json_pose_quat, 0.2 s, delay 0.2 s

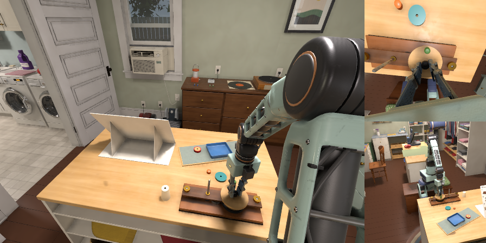R 431 -100 96, 0 0 -100, 16 -99 0, 23. Base. Camera 10 131 684, 85 -4 -52, -4 -100 0
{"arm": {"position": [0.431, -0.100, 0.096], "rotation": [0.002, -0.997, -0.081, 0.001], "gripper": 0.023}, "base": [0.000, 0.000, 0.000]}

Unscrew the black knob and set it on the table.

{"arm": {"position": [0.430, -0.099, 0.096], "rotation": [0.006, -0.858, -0.514, 0.000], "gripper": 0.012}}
